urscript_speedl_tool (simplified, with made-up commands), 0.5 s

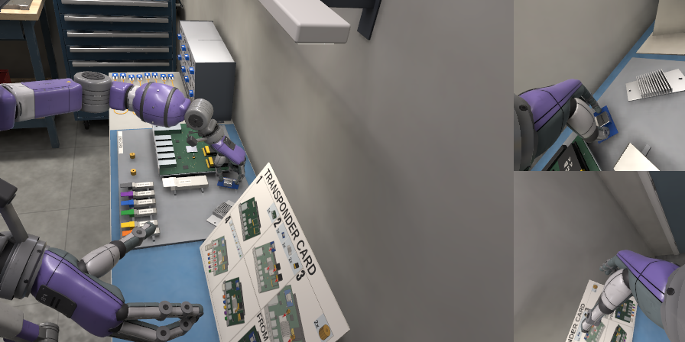R -60 401 309, 72 27 64, 57 30 -76, 96, tips 15 -12 123, 21 106 124, 4 106 125, -13 107 122. L 6 781 950, -1 100 0, -99 -1 14, 20, tips 15 -22 124, 15 -71 125, 7 -45 69, -10 -40 62. Base. Camera 815, 7 61 79, 99 -11 0

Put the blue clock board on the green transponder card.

right: speedl(in_tool([0.000, 0.000, 0.000, 0.00, 0.00, 0.00]), a=5)
right: rq_move(0)
right: set_thumb([0.000, 0.000, 0.000])
right: set_index([0.000, 0.000, 0.000])
right: set_middle([0.000, 0.000, 0.000])
right: set_ring([0.000, 0.000, 0.000])
left: speedl(in_tool([0.000, 0.000, -0.010, 0.00, 0.00, 0.00]), a=5)
left: rq_move(203)
left: set_thumb([0.000, 0.000, 0.000])
left: set_index([0.000, 0.000, 0.000])
left: set_middle([0.000, 0.002, 0.005])
left: set_ring([0.000, 0.000, 0.003])
set_base([0.000, 0.000, 0.000])
